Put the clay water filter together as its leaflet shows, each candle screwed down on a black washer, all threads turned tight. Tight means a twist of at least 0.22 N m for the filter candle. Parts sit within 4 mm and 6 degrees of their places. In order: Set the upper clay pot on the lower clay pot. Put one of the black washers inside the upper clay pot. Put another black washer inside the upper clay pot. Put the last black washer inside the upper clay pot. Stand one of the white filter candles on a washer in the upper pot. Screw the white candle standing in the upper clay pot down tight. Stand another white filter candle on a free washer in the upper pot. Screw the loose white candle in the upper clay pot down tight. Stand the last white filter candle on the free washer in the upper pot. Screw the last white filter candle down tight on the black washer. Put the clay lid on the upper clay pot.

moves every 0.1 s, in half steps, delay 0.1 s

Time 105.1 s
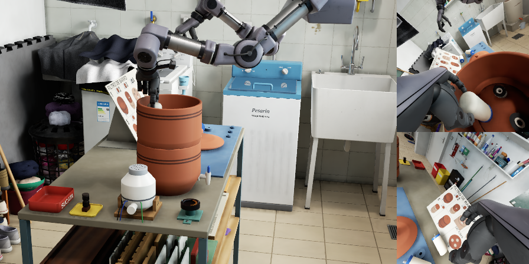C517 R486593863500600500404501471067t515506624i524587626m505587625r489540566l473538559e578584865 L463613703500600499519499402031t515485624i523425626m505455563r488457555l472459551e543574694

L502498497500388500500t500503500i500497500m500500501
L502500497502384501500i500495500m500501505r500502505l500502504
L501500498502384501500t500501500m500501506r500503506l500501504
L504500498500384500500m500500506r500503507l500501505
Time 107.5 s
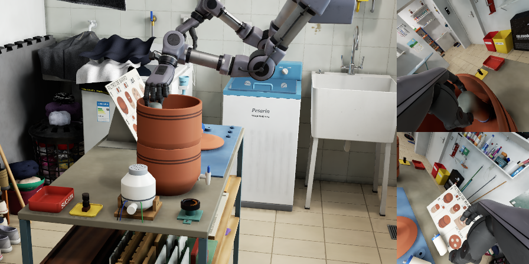C517 R486593863501600500404501471067t515506624i524587626m505587625r489540566l473538559e578584865 L465616702501600500552500585027t514483624i523426625m505456571r489460563l473463556e555585729

L497502498502614501500m500500497r500500497l500500498
L498502499502614501500m500500497r500500497l500500498
L498502499502616501500
L497502500500618500500m500500497r500499497l500499498
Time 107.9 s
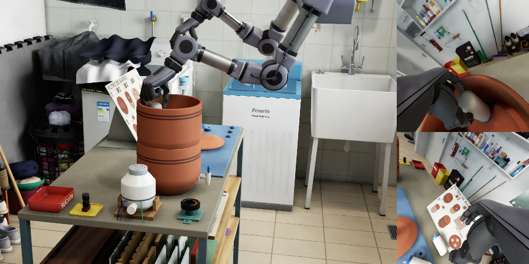C517 R486593863501600500404501471067t515506624i524587626m505587625r489540566l473538559e579584865 L464616702500600500598500518027t514483624i523426626m505456567r489460559l473462554e565591717

L497502500500616500500
L499502502503616500500
L499502502502614497500m500499498r500499499l500499499
L499502502502616497500
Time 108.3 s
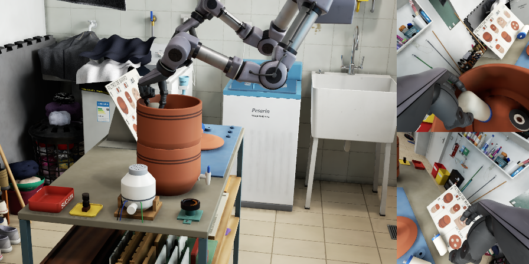C517 R486593863500600500404501471067t515506624i524587626m505587625r489540566l473538559e579584865 L464616702500600499579500438027t514483624i523426626m505456564r488459557l473461552e560588698

L499502502501618498500
L502502501501610498500
L502500501501590498500
L502500501502568497500
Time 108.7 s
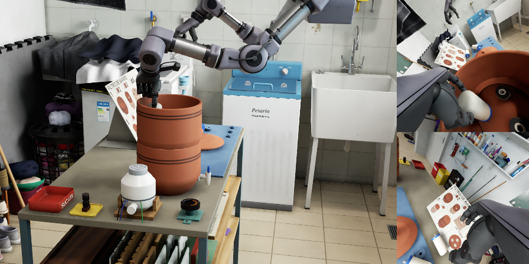C517 R486593863500600500404501471067t515506624i524587626m505587625r489540566l473538559e579584865 L463616703499600500502500400028t515483624i523426626m505455563r488458556l472461551e539570696

L502500501501538498500
hold
hold
hold
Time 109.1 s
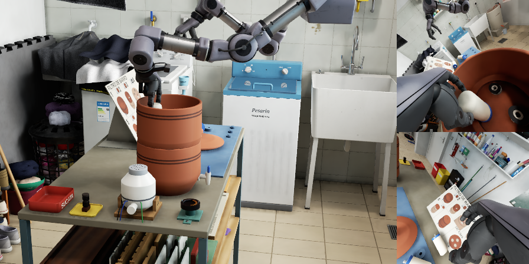C517 R486593863500600500404501471067t515506624i524587626m505587625r489540566l473538559e579584864 L464616703499600500485500401028t514483624i523426626m505455563r488458556l472461551e534566698

Lt501487498i499514497r500499500l500499499
L498496499498496499500t501495499i500505499l500499500
L498490499498478499500t500501500i500499500r500501500l500501500
L500484497500452500500r500501500l500501501
L499484494500422500500
